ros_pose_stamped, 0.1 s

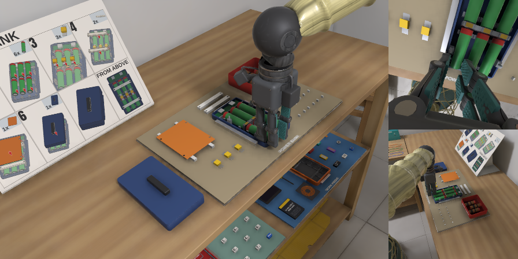R 595 191 43, -1 -1 -100, 35 -94 0, 22. Camera 103 533 556, 73 -24 -64, -39 -92 -9
pose: {position: {x: 0.5945, y: 0.1913, z: 0.0434}, orientation: {x: 0.984, y: 0.178, z: -0.004, w: 0.002}}
gripper: {position: 0.0219}

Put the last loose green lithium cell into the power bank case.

pose: {position: {x: 0.5947, y: 0.1911, z: 0.0572}, orientation: {x: 0.984, y: 0.179, z: -0.004, w: 0.003}}
gripper: {position: 0.0318}
